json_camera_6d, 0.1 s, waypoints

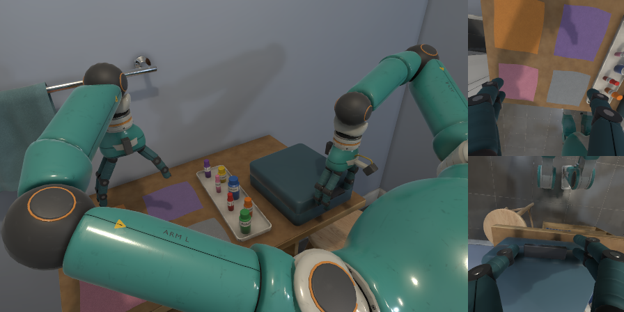R 259 95 771, 3 83 55, -78 37 -51, 86, tips 0 -52 145, 12 51 147, -12 51 147. L -221 65 676, 5 84 54, 83 -34 45, 126, tips 0 75 145, 12 -74 147, -12 -74 147. Camera 593, -5 -84 -54
{"right": {"position": [0.259, 0.095, 0.771], "rotation": [0.628, 0.415, -0.658, -0.778, 0.368, -0.510], "gripper": 0.086, "thumb": [0.000, -0.052, 0.145], "index": [0.012, 0.051, 0.147], "middle": [-0.012, 0.051, 0.147]}, "left": {"position": [-0.221, 0.065, 0.676], "rotation": [-0.562, -0.421, 0.713, 0.826, -0.338, 0.451], "gripper": 0.126, "thumb": [0.000, 0.075, 0.145], "index": [0.012, -0.074, 0.147], "middle": [-0.012, -0.074, 0.147]}}

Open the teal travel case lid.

{"right": {"position": [0.259, 0.099, 0.773], "rotation": [0.629, 0.415, -0.658, -0.777, 0.368, -0.510], "gripper": 0.085, "thumb": [0.000, -0.052, 0.145], "index": [0.012, 0.051, 0.147], "middle": [-0.012, 0.051, 0.147]}, "left": {"position": [-0.221, 0.065, 0.676], "rotation": [-0.562, -0.420, 0.713, 0.826, -0.338, 0.451], "gripper": 0.126, "thumb": [0.000, 0.075, 0.145], "index": [0.012, -0.074, 0.147], "middle": [-0.012, -0.074, 0.147]}}
